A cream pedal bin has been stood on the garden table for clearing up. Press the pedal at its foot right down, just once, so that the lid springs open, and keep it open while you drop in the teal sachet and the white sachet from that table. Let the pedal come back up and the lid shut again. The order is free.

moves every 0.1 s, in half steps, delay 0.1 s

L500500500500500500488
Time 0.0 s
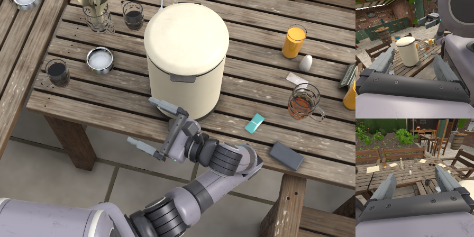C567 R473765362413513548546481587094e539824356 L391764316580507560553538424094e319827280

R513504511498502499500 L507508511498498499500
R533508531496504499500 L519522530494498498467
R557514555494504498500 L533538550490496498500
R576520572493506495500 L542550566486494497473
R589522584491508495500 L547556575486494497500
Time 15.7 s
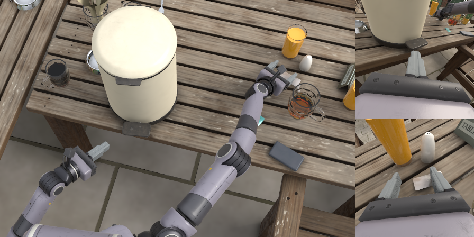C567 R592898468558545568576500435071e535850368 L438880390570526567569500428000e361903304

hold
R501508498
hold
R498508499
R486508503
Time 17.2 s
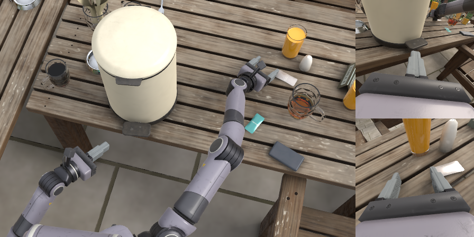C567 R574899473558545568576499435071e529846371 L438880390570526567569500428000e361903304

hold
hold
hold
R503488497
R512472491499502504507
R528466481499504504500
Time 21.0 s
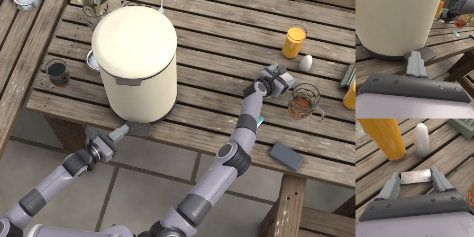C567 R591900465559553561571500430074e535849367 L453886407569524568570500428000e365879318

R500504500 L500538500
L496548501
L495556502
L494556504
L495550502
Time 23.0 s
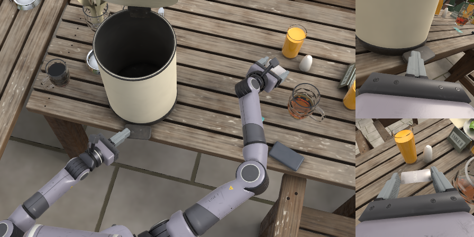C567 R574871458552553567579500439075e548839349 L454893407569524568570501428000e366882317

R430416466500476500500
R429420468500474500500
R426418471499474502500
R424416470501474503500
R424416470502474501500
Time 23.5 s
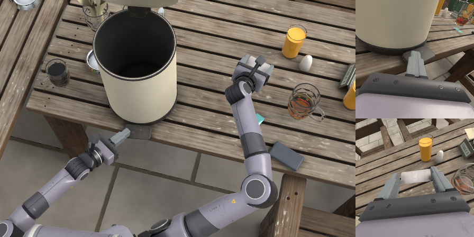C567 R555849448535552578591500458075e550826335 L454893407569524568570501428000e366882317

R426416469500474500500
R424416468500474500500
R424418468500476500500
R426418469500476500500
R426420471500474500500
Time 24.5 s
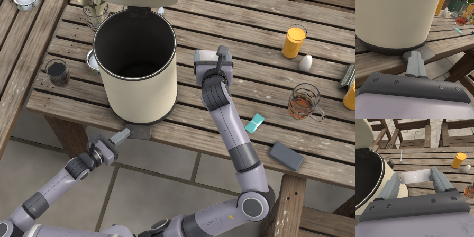C567 R514806431496552586600500505075e544813328 L454893407569524568570501428000e366882317

R396462498502470501500
R393480512502470501500
R394496521500470500500
R398510529500472500500
R402520534502474501500
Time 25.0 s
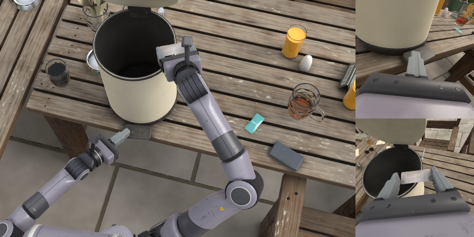C567 R486801434473551582595500531075e535808336 L454893407569524568570501428000e366882317

R401526536501476503500
R407526534501476503500
R424522527502480501500
R446516521500486500500
R472508511500492500500
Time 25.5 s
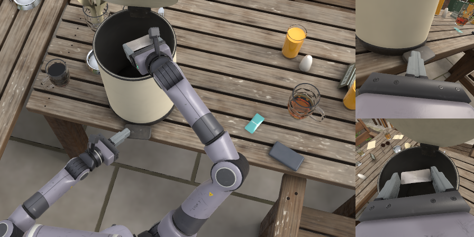C567 R464807441458550576588500548075e527806346 L454893407569524568570501428000e366882317

hold
R502500501
hold
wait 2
R501504503
hold
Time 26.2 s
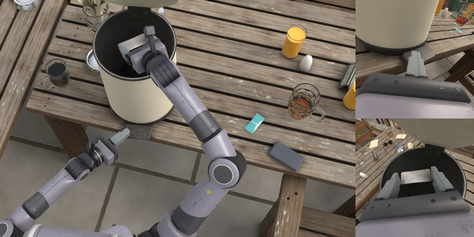C567 R463808442457550575587500549075e527807347 L454893407569524568570501428000e366882317

hold
hold
R501502503500500500519 L497516503
hold
L497520501
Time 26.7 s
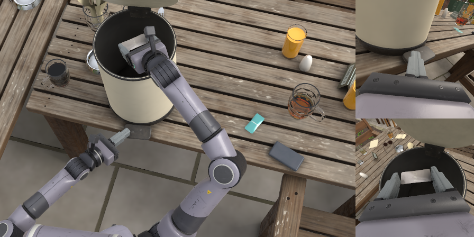C567 R463808442457550575587500549086e527807347 L454893407570523568570501428000e366882317

hold
hold
hold
hold
hold
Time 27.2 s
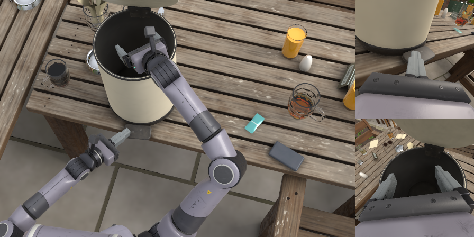C567 R463808442457550575587500549094e527807347 L454893407570523568570501428000e366882317

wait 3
R499502502
hold
hold
R522494487500506500495
R546486468498514499487
R569478451497520501500
R580478444497524501480
R590480439498526499500
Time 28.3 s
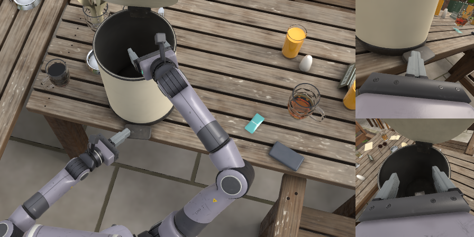C567 R476803432467550580593501538072e534807337 L454893407570523568570501428000e366882317

R593486438496528499494
R595502443496530501500e538520444
R599522451496534501497e539528446
R596546465496534499500
R591564474496534499500
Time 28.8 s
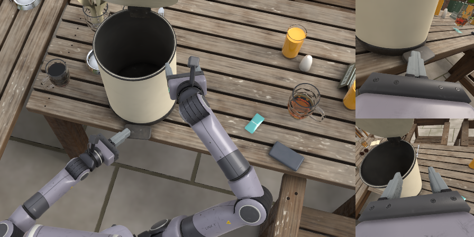C567 R501806418490552585599502511063e545813322 L454893407570523568570501428000e366883317

R582582485496530501500
R574590495496528501500
R568594501496528499500
R563596502496528499500
R563596502498526499500
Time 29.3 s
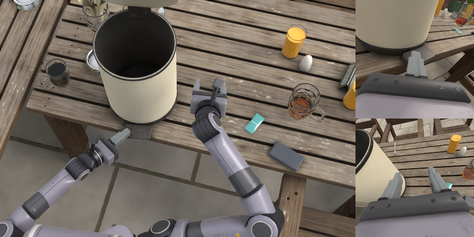C567 R521829416512554583599502484063e552822313 L454893407570523568570501428000e366883317

R563596502498526499500e505510474
R562596499496526499500
R562596499496528501500
R561596501497526501500
R563598502498526499500
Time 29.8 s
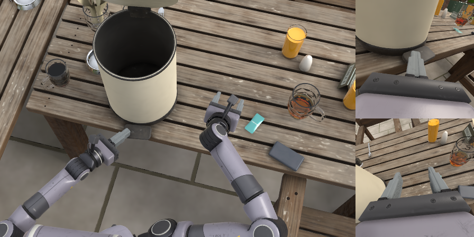C567 R537854416531556577592501461063e553825309 L454893407570523568570501428000e366883317

R562596499498526499500
R562596499496526501500
R562594499496526501500
R559592500498526499500
R548576498498522499500
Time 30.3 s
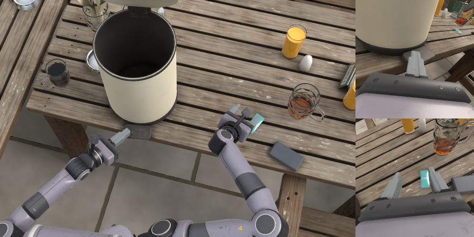C567 R554879415548557566581500441063e555829315 L454893407570523568570501428000e366883317

R534554500498514499500
R519530501500508500500
R506512500
hold
hold
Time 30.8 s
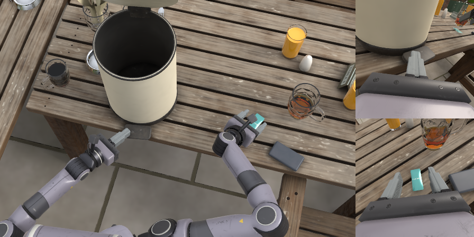C567 R558887415553557563576500435063e556831318 L454893407570523568570501428000e366883317

hold
Re507516498
R502502501e513534494
Re515548493
Re515552493
R499502502497500501500e512548496
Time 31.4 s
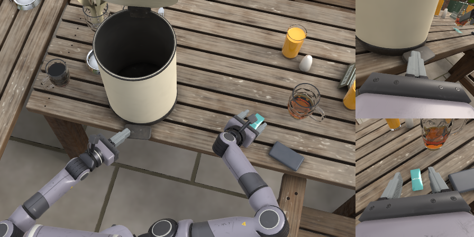C567 R558887415553557563576500436063e559840316 L454893407570523568570501428000e366883317

R500504500e509544499
Re510550497
Re506546500
Re504544501
Re504548501
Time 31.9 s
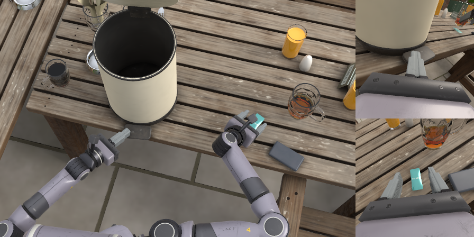C567 R558887415553558563577500436063e561853316 L454893407570523568570501428000e366883317

Re503548503
R499504502e499544502
Re499542504
Re496542505
hold
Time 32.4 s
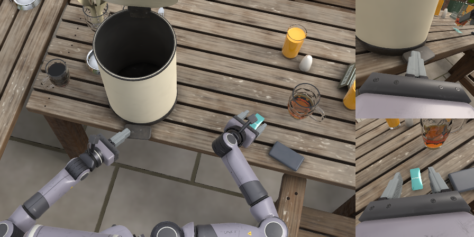C567 R558887415553557563577500436063e561865316 L454893407570523568570501428000e366882317

hold
hold
hold
R505522510
R509542522500498500500
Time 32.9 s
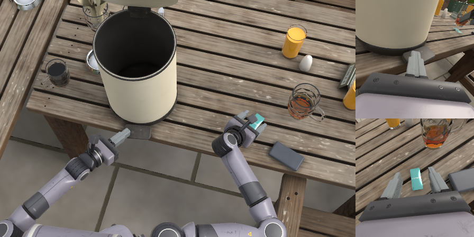C567 R558887415553557563577500436063e561865317 L454893407570523568570501428000e366882317

R510550525500496500500
R508544520
R504536512500498500500
R500526506
R499514502
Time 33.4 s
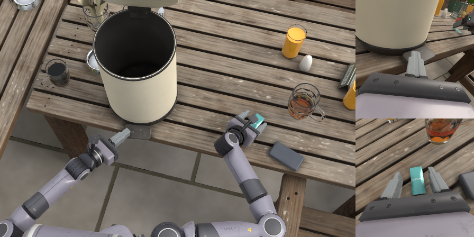C567 R560898420551557564578500437063e561865318 L454893407570523568570501428000e366882317

hold
hold
R500502500498500499470
hold
hold
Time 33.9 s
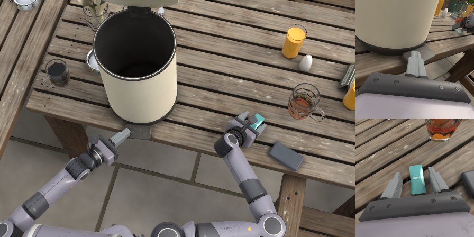C567 R560899419552558564578499437063e561864319 L454893407570523568570501428000e366882317

hold
hold
hold
hold
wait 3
R497474501
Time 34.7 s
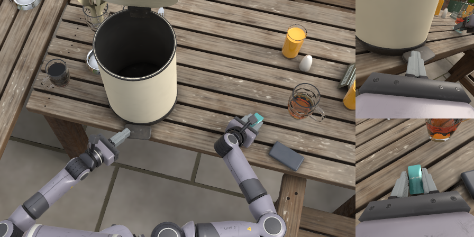C567 R560899419552558564578500437034e561864319 L454893407570523568570501428000e366882317

R493446502e499506504
R485422501500498500500
R480412503501494503500
R475406504502486501500
R471402504500480500500e499500515
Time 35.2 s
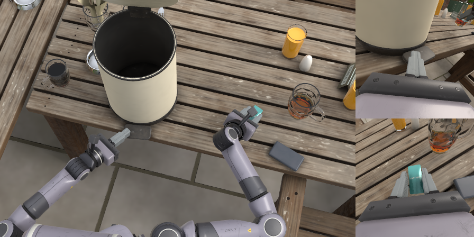C567 R556878420548557567581501441034e560864320 L454893407570523568570501428000e366882317

R464398504500476500500e499502521
R460396505502472501500e497502526
R459394506503470499500
R459394506503468499500
R457396506502468501500
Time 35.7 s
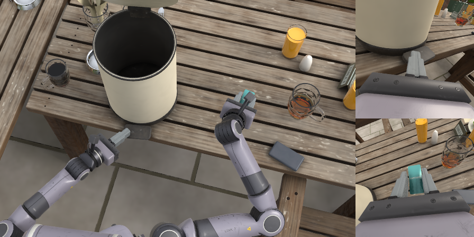C567 R545850420530556577593501464034e559863329 L454893407570523568570501428000e366882317

R458396504504470501500
R458396504504470501500
R458396504503470499500
R453398506503470499500
R448400509503468499500
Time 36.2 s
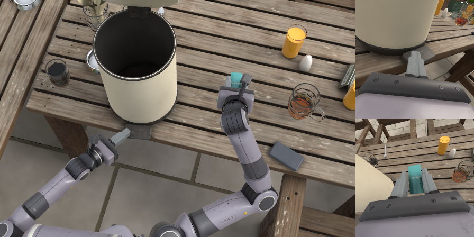C567 R534821421507554584600501491034e552855347 L454893407570523568570501428000e366882317

R440408512502468501500e446444572
R428420516502470501500
R415438522504472499500
R406460530504472499500
R402480534502474501500
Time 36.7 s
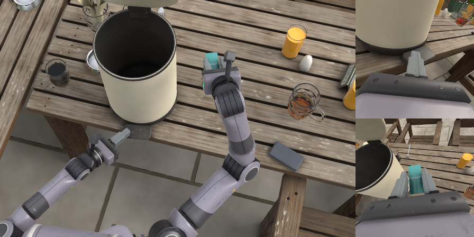C567 R513802425483552584598501520034e538842363 L454893407570523568570501428000e366882317

R400494536502478501500
R401508536502482501500
R404516535502484501500
R403518537503484499500
R403518537503484499500
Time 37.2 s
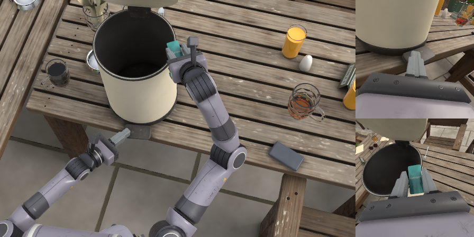C567 R487803434469551580593500536034e529840370 L454893407570523568570501428000e366882317

R403520537502482501500
R407520534502484501500
R421518531500486500500
R440514523500490500500
R467508514
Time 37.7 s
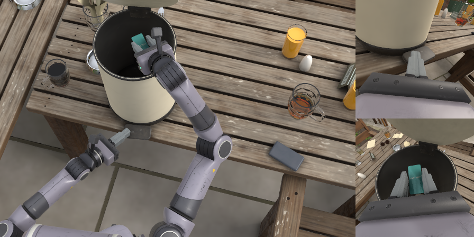C567 R464807442458551575587500549034e520840375 L454893407570523568570501428000e366882317

hold
hold
hold
hold
R501502503500498500524
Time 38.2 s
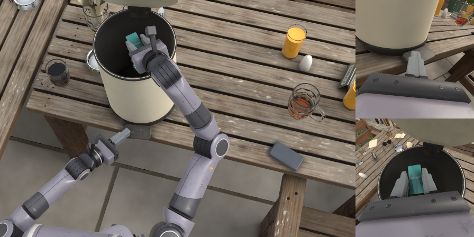C567 R463808442458550575587500549034e519840376 L454893407570523568570501428000e366882317

hold
hold
hold
hold
hold
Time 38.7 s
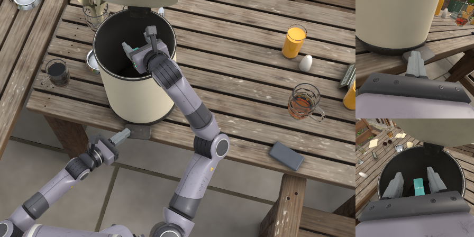C567 R463808442457550575587500550058e519840376 L454893407570523568570501428000e366882317

hold
hold
hold
hold
hold
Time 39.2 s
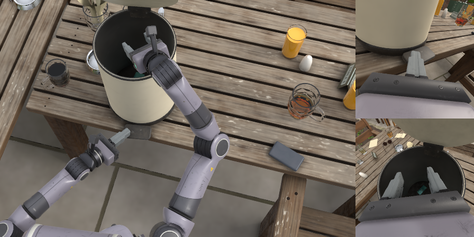C567 R463808442457550575587500550058e519840376 L454893407570523568570501428000e366882317

R483498489502514501493
R465494474506526500484
R453490466509534499500
R455490466508536501477 L495518502
R452490463508536501500 L495504502
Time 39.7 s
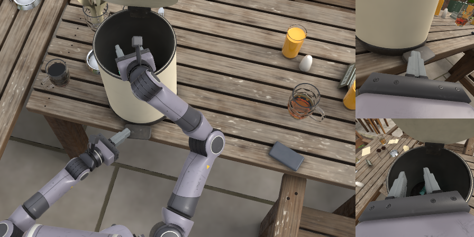C567 R455806435475545585596498529034e513836377 L454893407570523568570501428000e366882317

R451490461506538500491 L495486502
R449488458506538500500e441450498 L499466502
R449488458508536501492e445438488 L499452496499500502510
R454488458509536499500e443436481 L495450483499504502509
R451492459509538499492e434436476 L488452468500506500527
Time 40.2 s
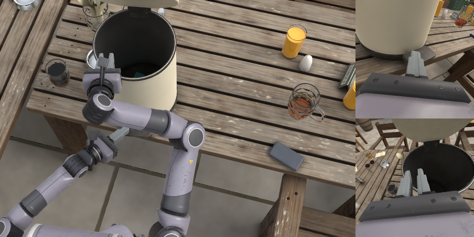C567 R442803424505539592600498495017e498823376 L453885406570526567569501428000e364877318

R447496459508536501500e431434468 L480464439498512499500
R445506463508536501492e431430456 L472478413498518499536
R443530475506534500500e429440455 L467484403500522500500
R446552491506530500500e428464463 L468488401500524500540
R455578513504520501500e444486479 L468488401500522500540
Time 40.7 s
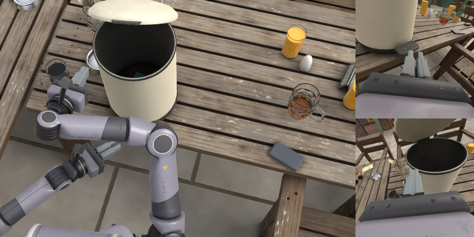C567 R427808417535532588593499464000e479808366 L445878384579526555557501418010e345876311

R462592529502508501500e462500493 L469488399498522499540
R470600540500502500500e472506500 L471486400498522499540
R473602544e472522513 L469486404500522500540
R476602542e474538525 L474488420500518500527
R480604542e476548530 L483492443500514500500
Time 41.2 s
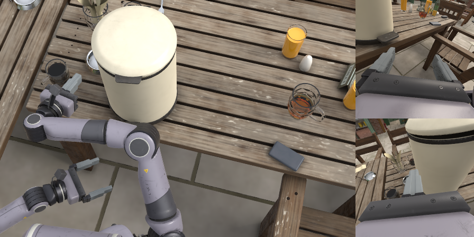C567 R419834426538531587592500460000e470812367 L437874359588526540542501409094e329875300

R489604541497500501500e485548531 L492498469
R499606538495500502500e493548530
R512608536492500504500
R522606532490500505500 L502500501498502499500
R529606530490500505500
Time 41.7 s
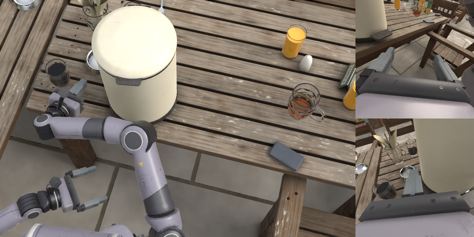C567 R420862436538537585591500460000e469825375 L436874355589526537538500408094e327876298

R528602527490498505500
R524584522490498505500
R520562516492500504500
R510532508
R503510503
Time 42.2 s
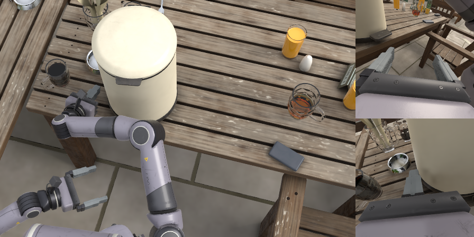C567 R426882441536544582592500460000e473834380 L436874356589526537538500408094e327876298

hold
hold
hold
hold
hold
